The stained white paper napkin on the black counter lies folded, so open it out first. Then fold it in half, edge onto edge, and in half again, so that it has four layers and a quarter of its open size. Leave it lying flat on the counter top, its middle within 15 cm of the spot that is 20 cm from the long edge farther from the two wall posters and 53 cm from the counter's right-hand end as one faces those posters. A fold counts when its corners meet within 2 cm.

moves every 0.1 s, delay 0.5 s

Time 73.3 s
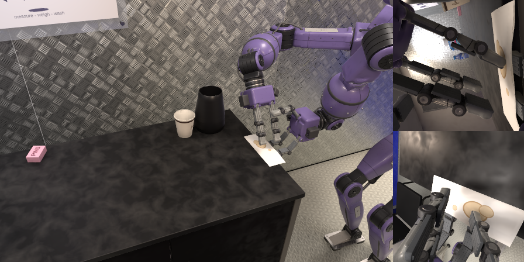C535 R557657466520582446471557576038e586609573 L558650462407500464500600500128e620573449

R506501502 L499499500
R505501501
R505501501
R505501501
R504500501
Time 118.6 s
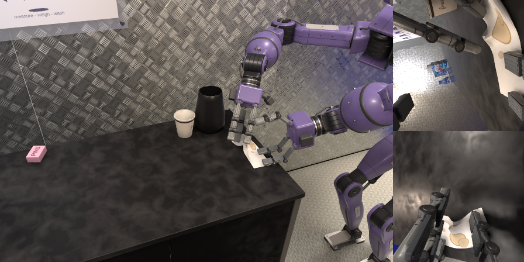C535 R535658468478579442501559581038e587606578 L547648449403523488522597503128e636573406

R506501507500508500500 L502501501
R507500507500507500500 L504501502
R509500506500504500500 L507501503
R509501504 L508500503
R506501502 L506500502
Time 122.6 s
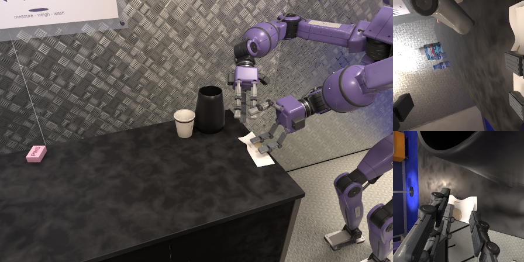C535 R541648486495565424499576565038e598606598 L544644457408524468523597508128e628572420

R498508476500504500500 L501522521497499507500
R498510471500505500500e490502484 L493518512499500504500
R498510472500504500500 L491511504
R499513480500502500500 L494504501
R499514489
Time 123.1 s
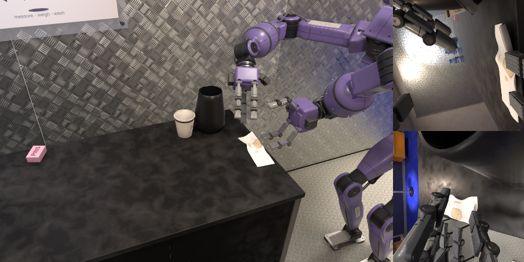C535 R541648485494564424500576565038e598606598 L557646468407506465505600502128e622579430

R499511497
R500506500
R500504500
R500504500
hold
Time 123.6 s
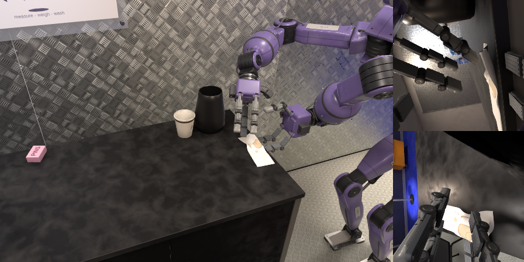C535 R540655472490564424504576564038e593608590 L554653472407500464500600500128e618590438

R501501501
R504501502500499500500
R508501503500498500500
R510500504500497500500
R510500504500497500500
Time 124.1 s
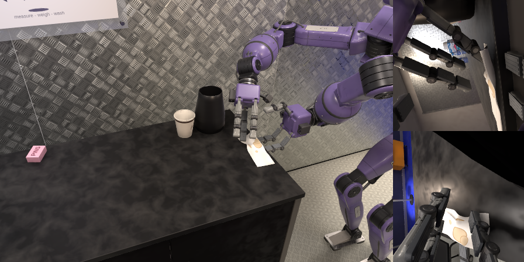C535 R540658472490564424504577564037e592611589 L554653472407500465500600500128e618590438

R510500504500497500500
R509501504500497500500
L500497500
L500494500
L499492500
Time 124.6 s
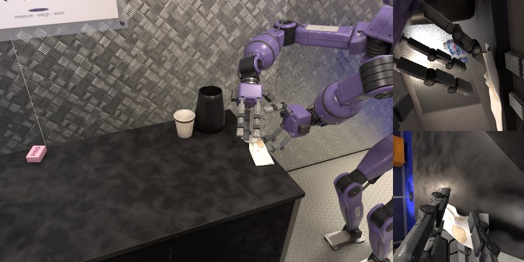C535 R543658473492564424502577564037e593610591 L554653472406500465500600500128e618590438

L499493500
L500496500
hold
hold
R501500500
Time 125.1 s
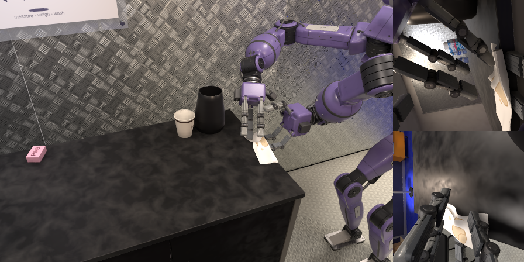C535 R546658474494564423499577564037e595610593 L554651472407500465500600500128e618588438

hold
R500500500
R499499500 L500499500
R500494500 L500498500
R501488500 L500496500
R506481503
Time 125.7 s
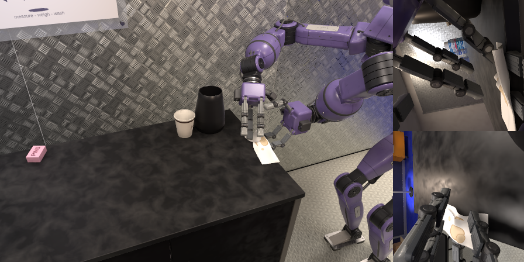C535 R546658474494564423500577564037e595610593 L554650472407500465500600500128e618587437

R512479506e505483509
R518484509
R522493510
R521500509
R516502506
